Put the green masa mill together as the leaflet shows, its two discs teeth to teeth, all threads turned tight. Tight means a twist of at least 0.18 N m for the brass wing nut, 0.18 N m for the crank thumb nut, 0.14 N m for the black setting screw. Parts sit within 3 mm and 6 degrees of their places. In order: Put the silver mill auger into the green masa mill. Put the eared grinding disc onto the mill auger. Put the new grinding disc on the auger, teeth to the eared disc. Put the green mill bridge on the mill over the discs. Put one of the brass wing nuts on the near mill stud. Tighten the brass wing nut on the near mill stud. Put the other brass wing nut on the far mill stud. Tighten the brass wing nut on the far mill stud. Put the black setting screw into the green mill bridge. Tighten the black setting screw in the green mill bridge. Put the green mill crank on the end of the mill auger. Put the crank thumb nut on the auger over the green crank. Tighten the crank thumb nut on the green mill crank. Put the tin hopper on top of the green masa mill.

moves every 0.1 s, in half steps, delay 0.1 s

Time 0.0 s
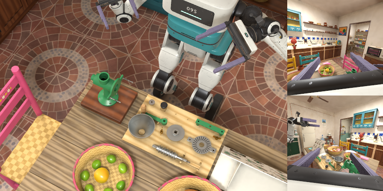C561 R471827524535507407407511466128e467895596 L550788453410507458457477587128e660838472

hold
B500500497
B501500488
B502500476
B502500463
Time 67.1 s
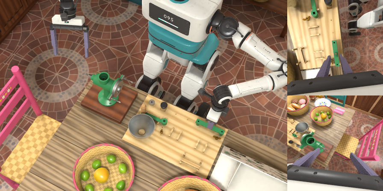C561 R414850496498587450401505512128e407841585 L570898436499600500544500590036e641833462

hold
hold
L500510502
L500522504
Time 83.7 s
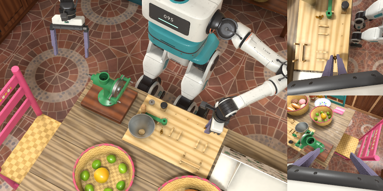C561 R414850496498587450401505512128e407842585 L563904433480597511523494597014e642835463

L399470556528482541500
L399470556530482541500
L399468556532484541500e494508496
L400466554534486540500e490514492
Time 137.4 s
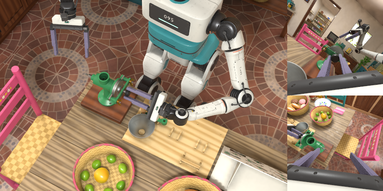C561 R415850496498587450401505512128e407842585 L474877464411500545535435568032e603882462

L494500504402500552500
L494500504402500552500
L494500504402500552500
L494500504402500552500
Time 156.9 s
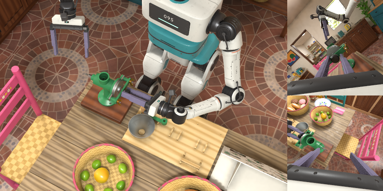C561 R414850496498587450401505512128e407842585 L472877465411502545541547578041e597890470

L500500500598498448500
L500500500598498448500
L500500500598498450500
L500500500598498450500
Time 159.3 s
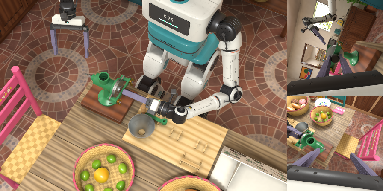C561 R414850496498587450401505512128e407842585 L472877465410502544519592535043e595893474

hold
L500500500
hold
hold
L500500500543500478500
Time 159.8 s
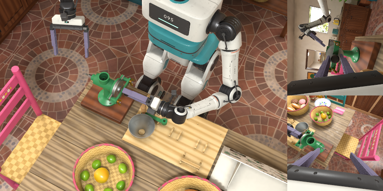C561 R414850496498587450401505512128e407842585 L472877465411502545516595527040e594893474

L500500500584498458500
L500500500596498450500
L500500500596498450500
L500500500598498450500
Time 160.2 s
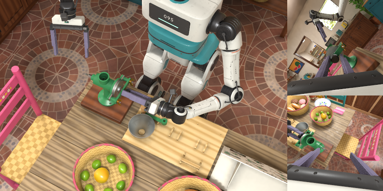C561 R414850496498587450401505512128e407842585 L472877466411502545536565567040e596891471

L500500500598498450500
L500498500598498448500
L500500498598498448500
L500500500598498450500
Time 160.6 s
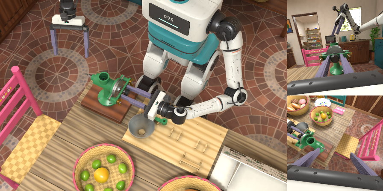C561 R414850496498587450401505512128e407842585 L472877466411502546545486588040e599887467

L500500500598496450500
L500500500596496448500
L500500500598498450460
L500498500598498450500
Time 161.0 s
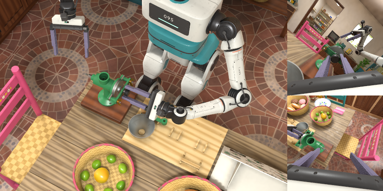C561 R414850496498587450401505512128e407842585 L472877466411502545524417551040e602882462

L500500500584498456500
L500500500514500493500
L502500500441502531500
L502500500408502548500
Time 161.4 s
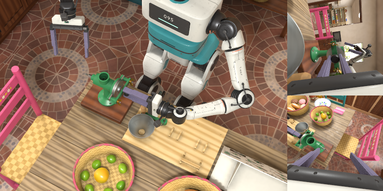C561 R414850496498587450401505512128e407842585 L472877465411502545501400506033e603878459

L500500500402502550500
L500500500402502550500
L500500500402502550500
L500500500402504552500
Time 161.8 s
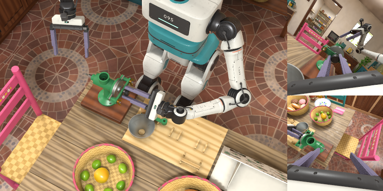C561 R414850496498587450401505512128e407842585 L472877465411502545533435568032e601884464

L500500500402504552500
L500500500402502550500
L500500500402504550500
L500500500402504550500
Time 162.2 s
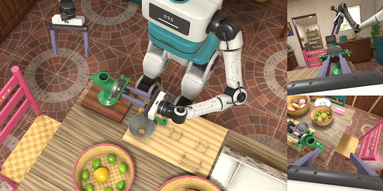C561 R414850496498587450401505512128e407842585 L472877465410502544544513589032e598889469

L500500500402504550510
L500500500402504550508
L500500500410504546500
L500500500443504529500
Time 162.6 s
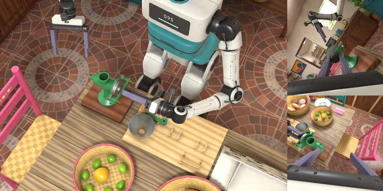C561 R414850496498587450401505512128e407842585 L472877465410502544527582550040e595892473

hold
hold
hold
hold
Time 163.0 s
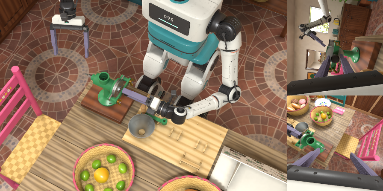C561 R414850496498587450401505512128e407842585 L472877465411502545516595527040e594893474

hold
L500500500541498478500
L500500500582498458500
L500500500596498450500
L500500500598498450500
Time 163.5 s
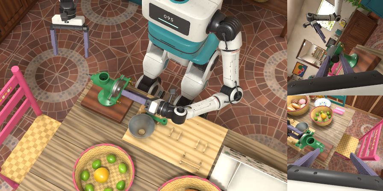C561 R414850496498587450401505512128e407842585 L472877466411502545533572561040e595892472

L500500500598498450500
L500500500598498450500
L500498500598498448500
L500500500598498448500
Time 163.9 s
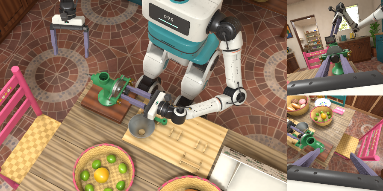C561 R414850496498587450401505512128e407842585 L472877465411502545545497589040e598888468

L500500500598498450500
L502500500598498450500
L500500498596498448500
L500500500596498448460
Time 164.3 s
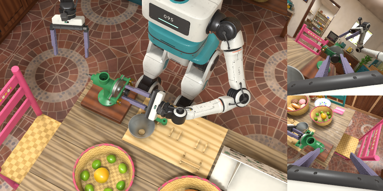C561 R414850496498587450401505512128e407842585 L472877466411502546528423558040e601884463

L500500500598496450500
L500500500584498458500
L500500500514500493500
L500500500441502529500
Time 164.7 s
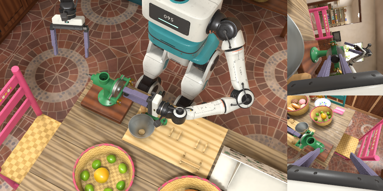C561 R414850496498587450401505512128e407842585 L472877466411502546499400501032e603878459

L500500500408502548500
L500500500402502552500
L500500500402502550500
L500500500404502550500
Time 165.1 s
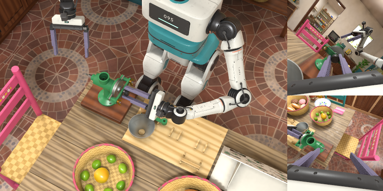C561 R414850496498587450401505512128e407842585 L472877466411502545530428562032e602883463

L500500500404504552500
L500500500402504552500
L500500500402504552500
L500500500402504550500
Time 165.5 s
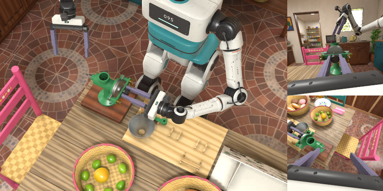C561 R414850496498587450401505512128e407842585 L472877466411502545545503589032e599888468

L500500500402504550500
L500500500402504550510
L500500500402504550509
L500500500408502546500
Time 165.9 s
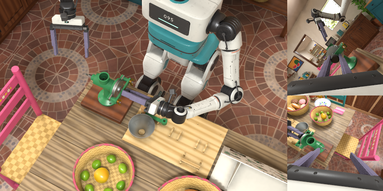C561 R414850496498587450401505512128e407842585 L472877466411502545530576558032e596892472

L500500500443502527500
L500500502480502509500
hold
hold
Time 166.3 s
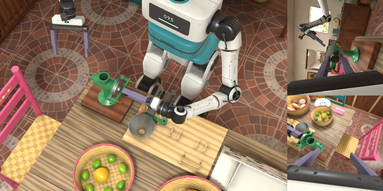C561 R414850496498587450401505512128e407842585 L472877466411502545516595527041e594893474

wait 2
L500500500541500480500
L500500500582498458500
L500500498598498450500
L500500500598498450500
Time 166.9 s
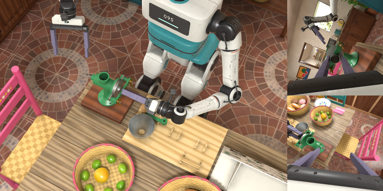C561 R414850496498587450401505512128e407842585 L472877466411502545529579554041e595892472

L500500500598498448500
L500500500598498448460
L500500500598498450500
L500500500584498458500
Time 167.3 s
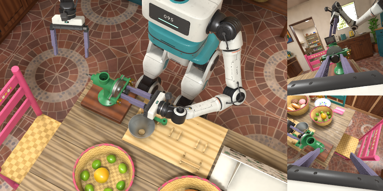C561 R414850496498587450401505512128e407842585 L472877466411502546546507589041e598888468

L500498500514500493500
L500500500441500529500
L500500500408502548500
L500500500402502550500
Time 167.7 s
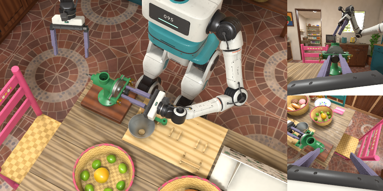C561 R414850496498587450401505512128e407842585 L472877466411502545545492589032e599888467

L500500500402502550500
L500500500402504550510
L500500500402504550509
L500500500410504546500
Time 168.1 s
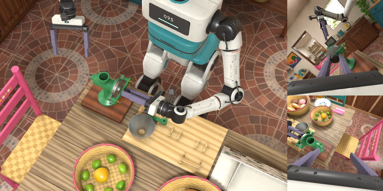C561 R414850496498587450401505512128e407842585 L472877466410502545534569564032e596892472

L500500500443502529500
hold
hold
hold
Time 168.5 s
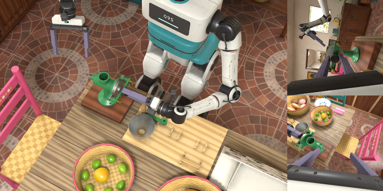C561 R414850496498587450401505512128e407842585 L472877466411502545515595527041e594893474

hold
hold
L500500500541500480500
L500500500582498458500
L500500500596498450500
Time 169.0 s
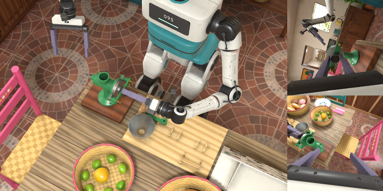C561 R414850496498587450401505512128e407842585 L472877466411502545525585546041e594893474

L500498502598498450500
L500500500598498450500
L500500500598498450500
L500500500598498448500
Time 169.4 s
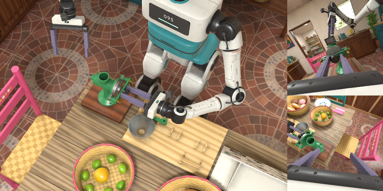C561 R414850496498587450401505512128e407842585 L472877466411502545545518588041e597890469

L500500500598498448500
L500500500598498450500
L500500500598498450460
L500500498596498450500
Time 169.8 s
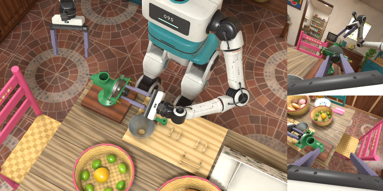C561 R414850496498587450401505512128e407842585 L472877466411502545535439571041e600885465

L500500500584498456500
L502500500521498489500
L502500500451500526500
L502500500418502542500
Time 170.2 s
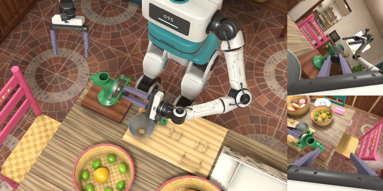C561 R414850496498587450401505512128e407842585 L472877466411502545521413545032e602882461

L502500500412502546500
L502500500412502546500
L502500500418502540500
L502500500449502526500
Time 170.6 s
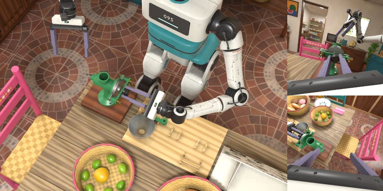C561 R414850496498587450401505512128e407841585 L471877466411502545542469585032e600886466

hold
hold
hold
L502500500459502520500
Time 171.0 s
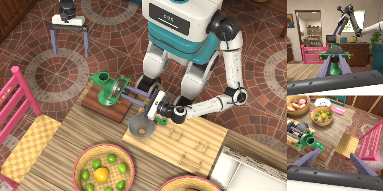C561 R414850496498587450401505512128e407842585 L471877466411502545544486589032e599888467

L502500500418504542500
L502500500404504550500
L502500500408504546500
L502500500443502529500
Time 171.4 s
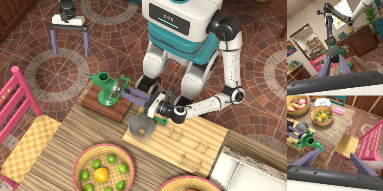C561 R414850496498587450401505512128e407842585 L471877466410502544540548578032e597890471

L502500500480502509500
hold
L502500500498502500500
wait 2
L502500500459502520500
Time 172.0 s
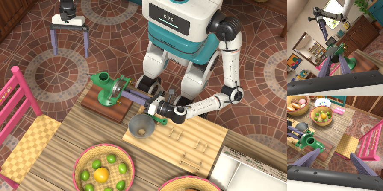C561 R414850496498587450401505512128e407842585 L472877466410502545535564568032e596892472

L502500500424504539500
L502500500443502529500
L500500500475500511500
hold
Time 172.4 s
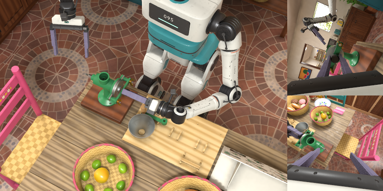C561 R414850496498587450401505512128e407842585 L472877466411501545522588541033e594893474

hold
L500500500498502500510
L500500500498502502508
hold
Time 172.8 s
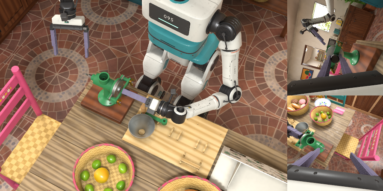C561 R414850496498587450401505512128e407842585 L472877466411502545522590539032e594893474

L502500500498500500500
hold
hold
hold
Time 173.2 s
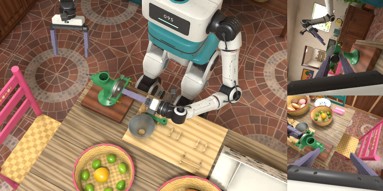C561 R414850496498587450401505512128e407842585 L472877466411502545521590538040e594893474

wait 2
L500500500541498478500
L498500500584498458500
L500500500598498450500
L500500498598498450500
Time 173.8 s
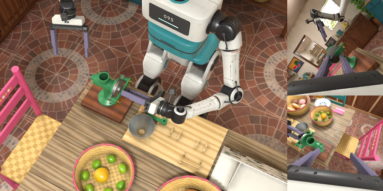C561 R414850496498587450401505512128e407842585 L472877466411502545536562569040e595892472

L500500500598498450500
L500500500598498450500
L500500500598498450500
L500500500596498448500
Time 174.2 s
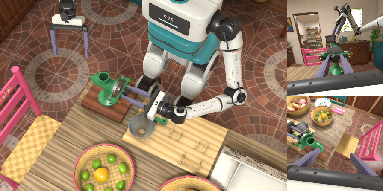C561 R414850496498587450401505512128e407842585 L472877466411502545544483588040e598888468

L500500500596498448500
L500500500598498450460
L502500500598498450500
L500500500584498456500
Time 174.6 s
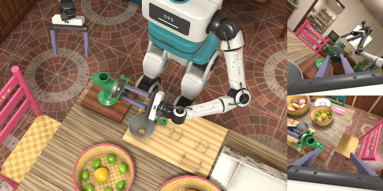C561 R414850496498587450401505512128e407842585 L472877466411502546523416549040e601883463

L500500500514500493500
L500500500443500529500
L500500500408502548500
L500500500406502548500
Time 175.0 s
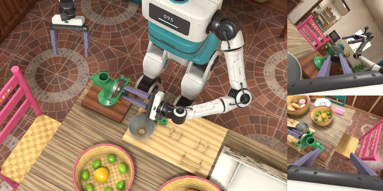C561 R414850496498587450401505512128e407842585 L472877466411502545524418552034e602882462

L500500500441502529500
L500500502477500511500
hold
hold
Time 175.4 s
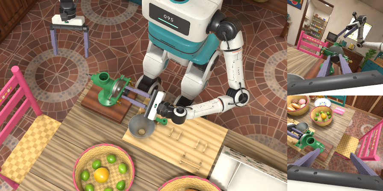C561 R414850496498587450401505512128e407842585 L472877466411502545537446576032e600885465

hold
hold
L500500500498500502510
L500500500496500502508
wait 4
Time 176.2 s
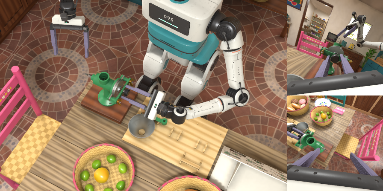C561 R414850496498587450401505512128e407842585 L472877466411502545538448576040e600885465

hold
hold
R514502493500500500460e498494500 L508500496
R535506484500500500460e496488492 L520500491
R561510471502498502460 L539500482498498496500
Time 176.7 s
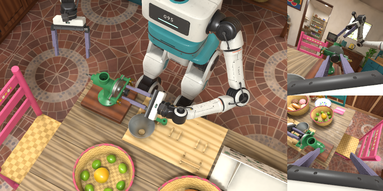C561 R417851495498587450401505512128e407841585 L473877465411502545538448577040e601885465

R582514460 L555500474496494490500
R592516454500496502460e503492434 L574502467493486478500
R596518454500496500460e505488434 L588504468487480467500
R598516454500498500460e509482424 L598504466482476459500
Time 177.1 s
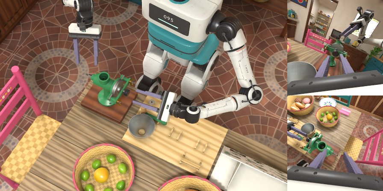C561 R434854486498587451401503510059e407840574 L487877459409515538525448582040e614879464

R598518452502496502500e514482417 L602506460482472455500
R598518452504492502500e522482409 L604504453482470453500
R598518454506488504500e526474411 L604506449482470453500
R594518452508482508500e536470408 L603504442480468451500
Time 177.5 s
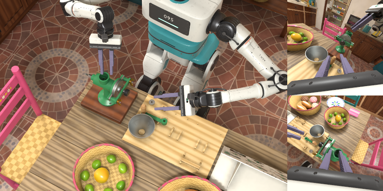C561 R456858476498588453400501506029e410836555 L509878450414550513489457590040e637851463

R594516450512474511500e548474402 L605502439480468451500
R594518450513468513500e554462408 L607502439480468453500
R592520452515466513500e560460417 L607502441480466453500e513458515
R588528454515464513500 L609498443478466455500e509468514
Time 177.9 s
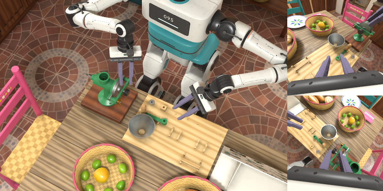C561 R477862465498592462401492485029e420829534 L533878437438577485456481588040e646830468

R580544458518460511500 L611498445480466455500e506482508
R566562465520452511500 L608494451480468457500e500496500
R553582470522446511500 L598494458482470461500e496510494
R549592474524444509500 L576496467485478469500
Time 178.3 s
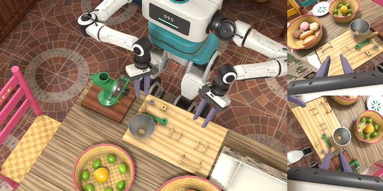C561 R493873457499597476413487453029e435826519 L556877426472587460434513574040e648824470

R545594476524444507500 L549498480491486480500
R543594476522444505500 L524500491496492490500
R539588478520446503500
R531568483516458501500 L500502500500500498500
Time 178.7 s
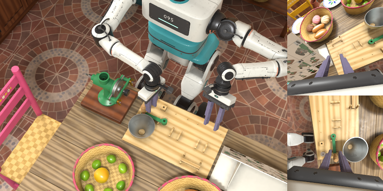C561 R503893451499600494440494420029e450833510 L565876422487587453429525566040e647826469

R521544489510472498500
R508520494504486498500
R502506500
R500502500
